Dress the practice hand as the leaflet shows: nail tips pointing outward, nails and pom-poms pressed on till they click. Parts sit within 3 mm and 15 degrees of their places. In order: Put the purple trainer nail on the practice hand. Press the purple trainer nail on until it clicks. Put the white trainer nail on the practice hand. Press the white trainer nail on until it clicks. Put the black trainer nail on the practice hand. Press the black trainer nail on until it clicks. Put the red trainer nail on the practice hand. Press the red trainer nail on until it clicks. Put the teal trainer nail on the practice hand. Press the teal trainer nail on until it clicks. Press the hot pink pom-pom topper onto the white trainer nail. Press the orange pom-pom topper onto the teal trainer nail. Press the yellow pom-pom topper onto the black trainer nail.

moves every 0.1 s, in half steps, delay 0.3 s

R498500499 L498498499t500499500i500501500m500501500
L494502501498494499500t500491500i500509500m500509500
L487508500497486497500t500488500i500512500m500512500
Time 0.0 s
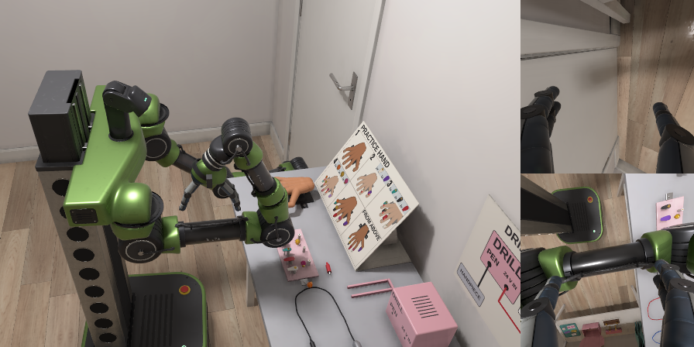C540 R474735498500600500600500508126t500425646i512574647m488574647e518760504 L563890666543588520411545497126t500575645i512426647m488426647e475824623

L479512501494478495500t500489500i500511500m500511500
L475516502492474494500t500489500i500511500m500511500
L472518503492472494500t500489500i500511500m500511500
L467520502492468494500t500489500i500511500m500511500
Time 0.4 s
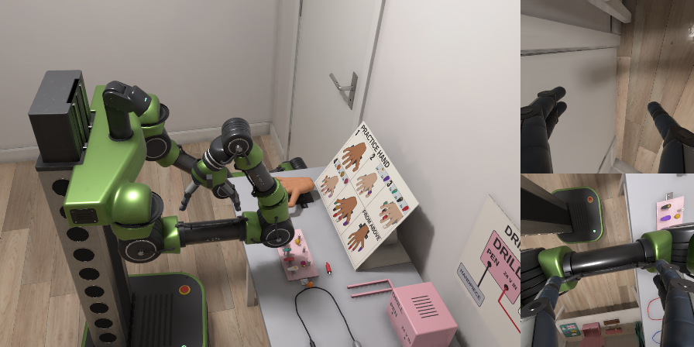C540 R474735498500600500600500508126t500425646i512574647m488574647e518760504 L562891666543588521411546492112t500565646i512436647m488436647e474824623

L464520499492466494500t500489500i500511500m500511500
L462520499489464494500t500489500i500511500m500511500
L459522499488462495500t500489500i500511500m500511500
L456522497488462495500t500489500i500511500m500511500
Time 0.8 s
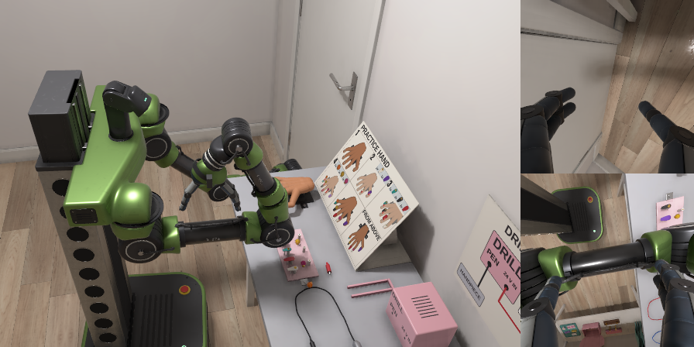C540 R474735498500600500600500508126t500425646i512574647m488574647e518760504 L557895667542587525416548474086t500552646i512449647m488449647e470828623

L453522494488460495500t500489500i500512500m500512500
L451522493487460497500t500488500i500512500m500512500
L450522492486458498500t500488500i500512500m500512500
L449522489486458498500t500487500i500513500m500513500
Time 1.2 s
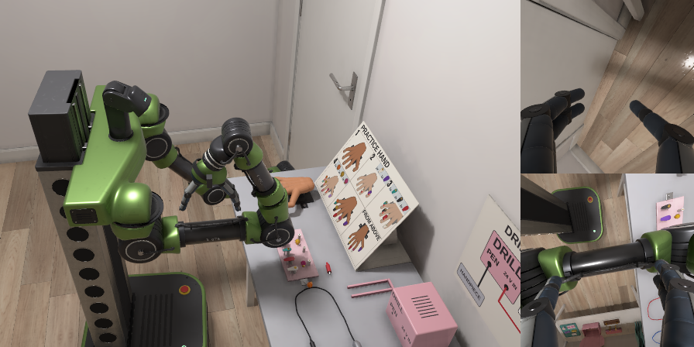C540 R474735498500600500600500508126t500425646i512574647m488574647e518760504 L550899667539588528427548452060t500539646i512462647m488462647e464832622

L446522486484458500500t500495499i500503499m500503499
L445522485486458501500t500486495i500511497m500511497
L443520481485458503500t500497499i500502499m500502499
L444518480485458503500t500488497i500510498m500510498
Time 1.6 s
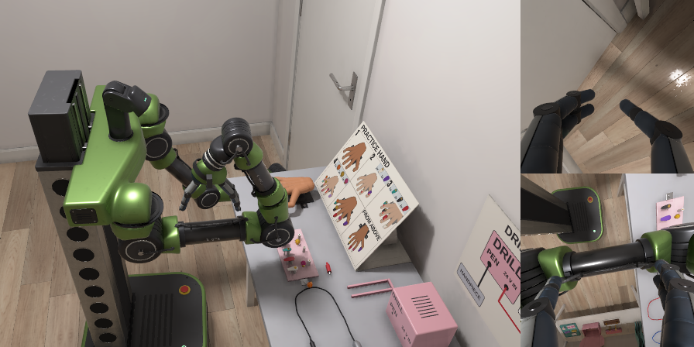C540 R474735498500600500600500508126t500425646i512574647m488574647e518760504 L539904665531590530445543429030t500524646i512477647m488477647e456837620

L444516477483460504500t500502502i500501501m500501501
L442516475483460504500t500495498i500505499m500505499
L444514474483462504500t500505502i500498501m500498501
L445514472483462504500i500498501m500498501
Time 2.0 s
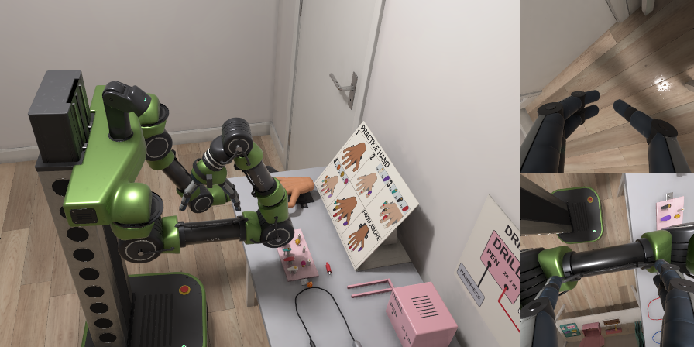C540 R474735498500600500600500508126t500425646i512574647m488574647e518760504 L531907662523593529462536415015t500515643i512483645m488483645e451840618

L446512471482464506500
L449510468482464506500
L453506469484466507500
L453506469484468507500
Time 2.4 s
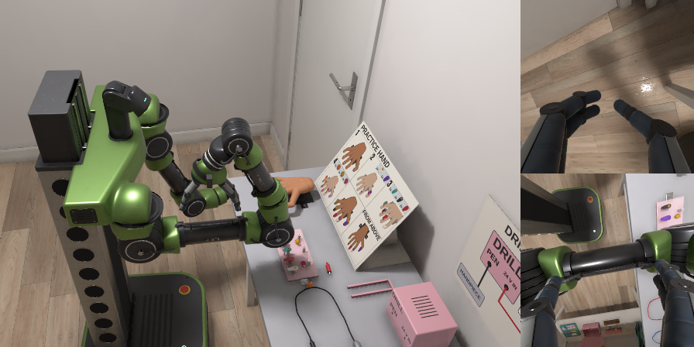C540 R474735498500600500600500508126t500425646i512574647m488574647e518760504 L521910657514596524483526405019t500519645i512482646m488482646e444843616

L456504469484472507500
L459502468484474507500
L463500469485476508500
L466500472486478507500
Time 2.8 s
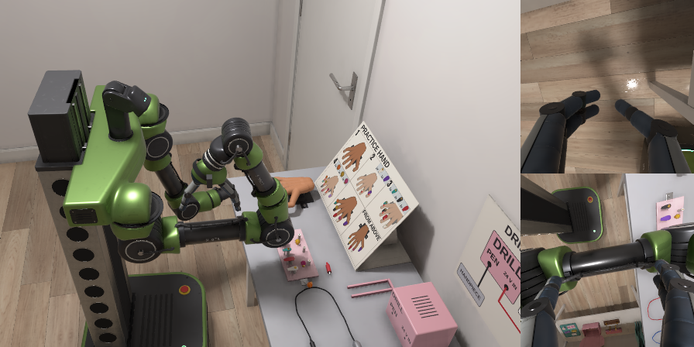C540 R474735498500600500600500508126t500425646i512574647m488574647e518760504 L512911651506599515502515401020t500519645i512482646m488482646e437845613

L474500478491484505500
hold
hold
L498498499
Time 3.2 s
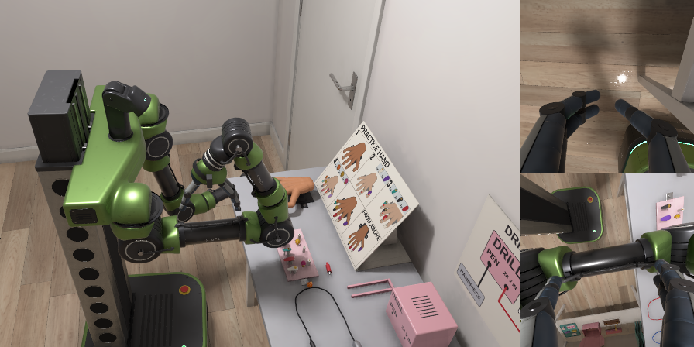C540 R474735498500600500600500508126t500425646i512574647m488574647e518760504 L506912646500600507516507402020t500519645i512482646m488482646e433846610

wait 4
L498498499
hold
hold
hold
R497496497 L499496502
R497492497e500494500 L499490502e503492503
R498486499e500488500 L500484500e503484503
R498478499e500482500 L498476499e503476503
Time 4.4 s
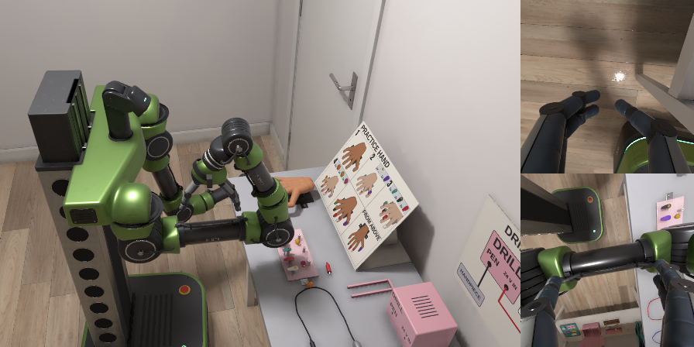C540 R474735498500600500600500508126t500425646i512574647m488574647e518760504 L504912645499600506518506402020t500519645i512482646m488482646e431847609

R497470500e500474500 L498470499e502470501
R497462500e500464500 L498462499e502462501
R498454499e500458500 L498454499e503454503
R498448499e501450498 L498446499e503448503
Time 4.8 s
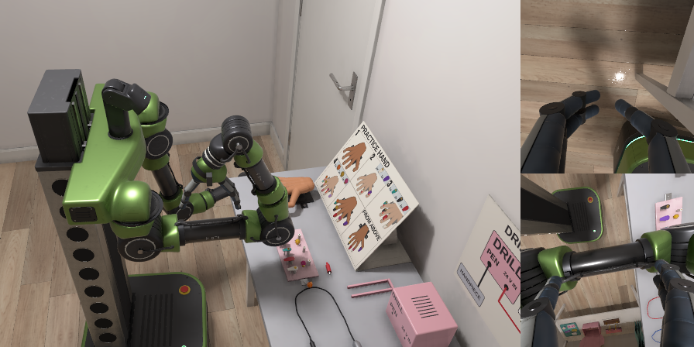C540 R474733498500600500600500508126t500425646i512574647m488574647e518758504 L504910645499600506518506402020t500519645i512482646m488482646e431844609

R497442497e501444498 L498440499e502446501
R497436497e501438498 L500434500e502446501
R497436497e500440500 L500436500e502448501
R498442499e500446500 L500442500e503448503
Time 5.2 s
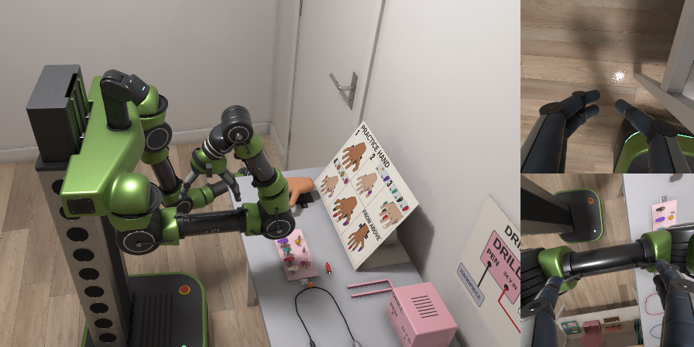C540 R474725498500600500600500508126t500425646i512574647m488574647e518750504 L504902645499600506518506402020t500519645i512482646m488482646e431837609

R498446499e500448500 L500444500e503448503
R498448499e500450500 L498446499e503448503
R497450500e500452500 L498448499e502448501
R497450500e500452500 L498450499e502448501
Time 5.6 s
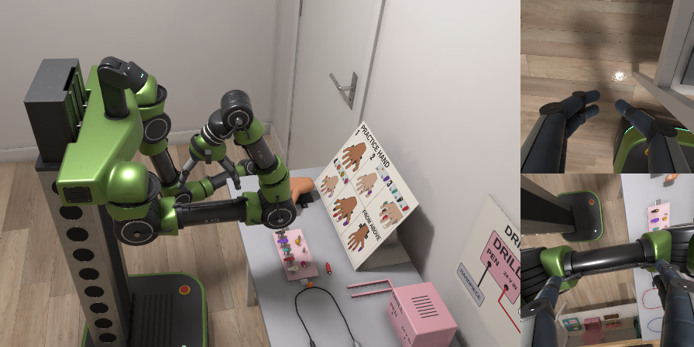C540 R474714498500600500600500508126t500425646i512574647m488574647e518740504 L504891645499600506518506402020t500519645i512482646m488482646e431828609

R498448499e500450500 L500448500e503448503
R498448499e501452498 L500448500e503448503
R497448497e501450498 L498446499e503448503
R497448497e500452500 L498448499e503448503
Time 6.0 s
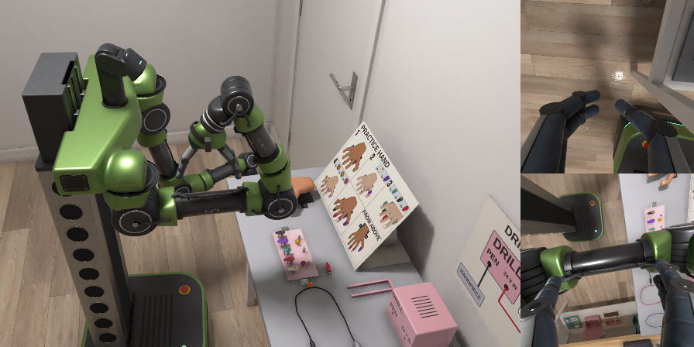C540 R474705499500600500600500508126t500425646i512574647m488574647e518730504 L504882645499600506518506402020t500519645i512482646m488482646e431818609

R497446497e500450500 L498446499e502448501
R498448499e500450500 L498446499e503448503
R498450499e500452500 L498448499e503448503
R497448500e500450500 L498446499e503448503
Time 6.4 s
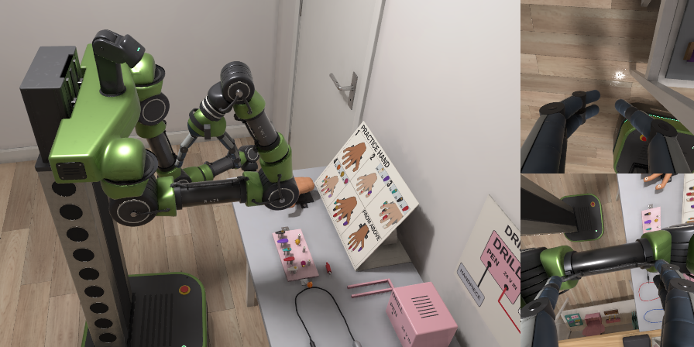C540 R474696498500600500600500508126t500425646i512574647m488574647e518721504 L504873645499600506518506402020t500519645i512482646m488482646e431809609

R496448499e500450500 L500446500e503448503
R497448497e500450500 L500446500e503448503
R497450497e501452498 L500450500e503448503
R498448499e500450500 L498448499e503448503
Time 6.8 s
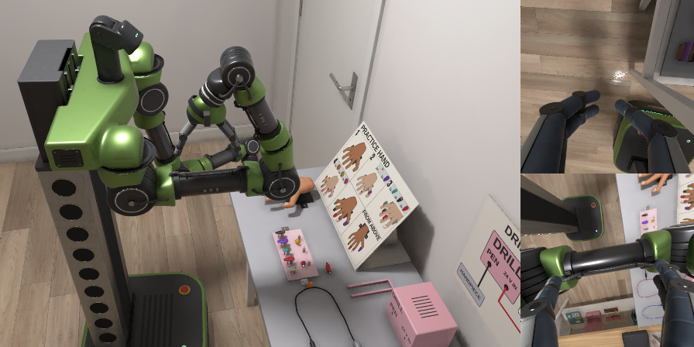C540 R474686499500600500600500508126t500425646i512574647m488574647e518710504 L504862645499600506518506402020t500519645i512482646m488482646e431798609

R498448499e500452500 L497448500e503448503
R498446499e500448500 L497444500e502448501
R497448497e500452500 L498446499e503448503
R497448497e500450500 L498446499e503448503
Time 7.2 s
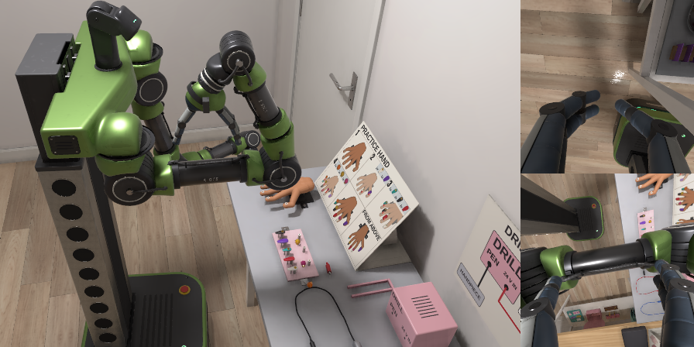C540 R474677498500600500600500508126t500425646i512574647m488574647e518701504 L504853645499600506518506402020t500519645i512482646m488482646e431789609

R497448497e500450500 L498446499e503448503
R498450499e500452500 L498448499e503448503
R497450500e500452500 L498450499e503448503
R497446500e500450500 L498448499e503448503
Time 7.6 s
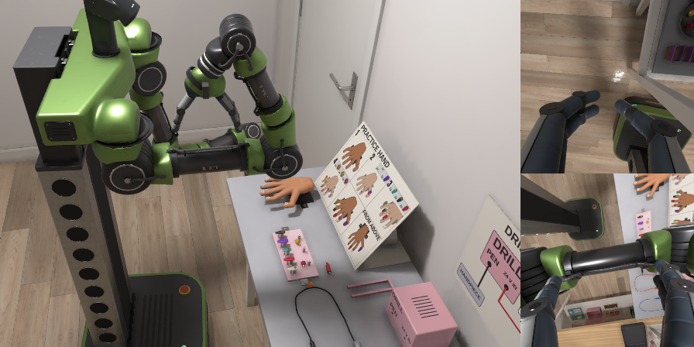C540 R474669498500600500600500508126t500425646i512574647m488574647e518694504 L504845645499600506518506402020t500519645i512482646m488482646e431782609

R496446499e500450500 L498446499e503448503
R497446497e501450498 L498444499e503448503
R497448497e501452498 L498446499e503448503
R497450497e501452498 L498448499e503448503
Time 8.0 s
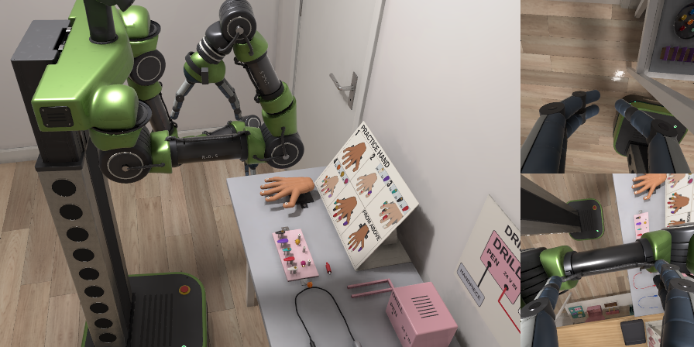C540 R474660499500600500600500508126t500425646i512574647m488574647e518685504 L504836645499600506518506402020t500519645i512482646m488482646e431773609

R498450499e500452500 L498448499e503448503
R498448499e500452500 L498448499e503448503
R498448499e500450500 L498446499e503448503
R497450497e500452500 L498450499e503448503
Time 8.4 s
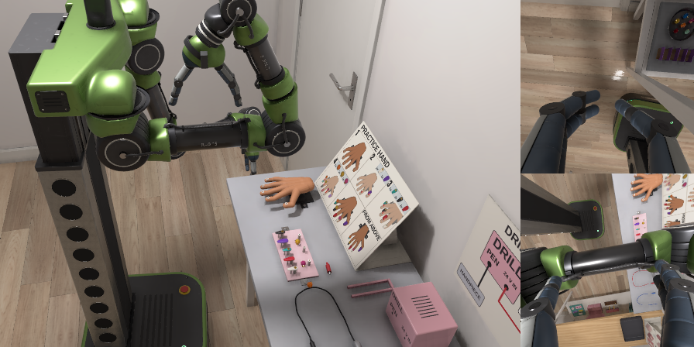C540 R474650498500600500600500508126t500425646i512574647m488574647e518675504 L504827645499600506518506402020t500519645i512482646m488482646e431764609

R497456497e500458500 L498454499e505448504
R496462499e498466499 L497462500e505450504
R496470499e500474500 L499470502e505460504
R497478497 L498478499e505474504
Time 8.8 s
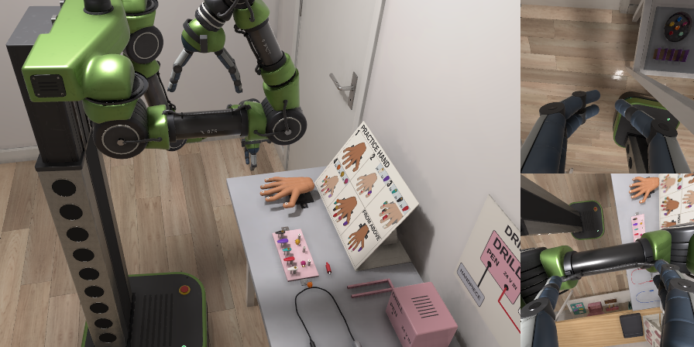C540 R474641498500600500600500508126t500425646i512574647m488574647e518667504 L504818645499600506518506402020t500519645i512482646m488482646e431754609

L498486499
hold
hold
hold
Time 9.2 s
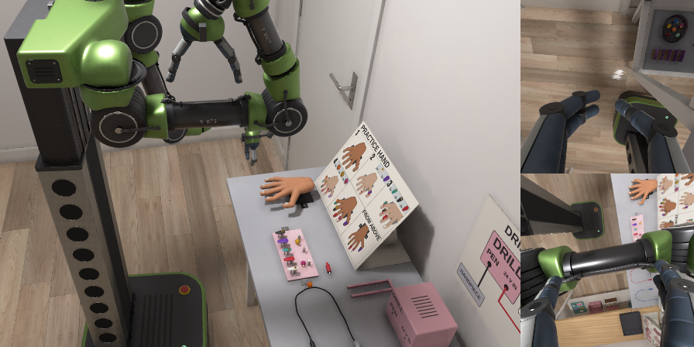C540 R474636498500600500600500508126t500425646i512574647m488574647e518661504 L504813645499600506518506402020t500519645i512482646m488482646e431747609

R497496500 L498496499
R497490500e500494500 L498490499e503492503
R496480499e500484500 L498480499e503480503
R497466497e500470500 L498466499e503466503
R497454497e500456500 L498452499e503456503
